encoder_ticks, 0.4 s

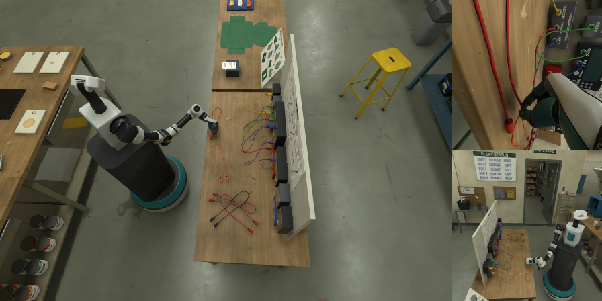R joints 29 -1 67 -60 -85 20, 501 -377 32, -45 -62 -64, 81 -59 -1, 0, tips 14 39 125, 17 53 126, 7 44 63, -10 41 57, -22 41 51. Torso joints 324. Base. Camera -99 -1139 1562, 31 35 -88, 68 -74 -5
2380,2031,2813,1368,1079,2271,0,14,39,125,17,53,126,7,44,63,-10,41,57,-22,41,51,324,0,0,2048

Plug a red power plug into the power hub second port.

2370,2104,2877,1476,1204,2121,0,20,77,104,24,17,104,6,45,62,-10,44,55,-21,41,51,324,0,0,2048
